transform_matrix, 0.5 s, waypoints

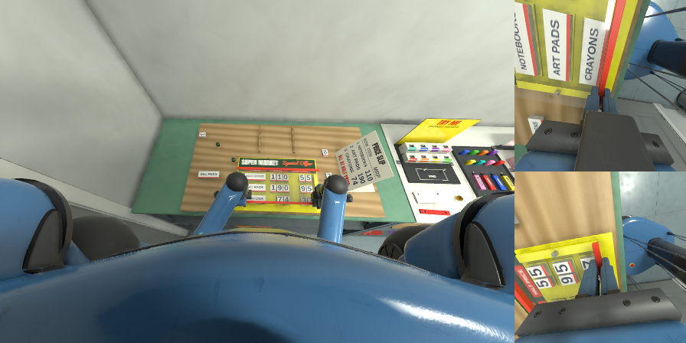R 321 -263 892, 0 0 -100, -100 0 0, 10. L 321 78 891, 0 0 -100, -100 0 0, 10. Base. Camera 91 2 1667, 45 1 -90, 3 -100 0
right matrix: 0.000 -1.000 0.002 0.321 -1.000 0.000 0.002 -0.263 -0.002 -0.002 -1.000 0.892; gripper: 0.010
left matrix: 0.001 -1.000 -0.003 0.321 -1.000 0.000 -0.002 0.078 0.002 0.003 -1.000 0.891; gripper: 0.010
base: 0.000 0.000 0.000

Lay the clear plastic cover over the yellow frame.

right matrix: -0.005 -1.000 0.004 0.316 -1.000 0.005 0.002 -0.263 -0.002 -0.004 -1.000 0.889; gripper: 0.000
left matrix: -0.004 -1.000 0.000 0.316 -1.000 0.004 -0.003 0.078 0.003 0.000 -1.000 0.889; gripper: 0.000
base: 0.000 0.000 0.001
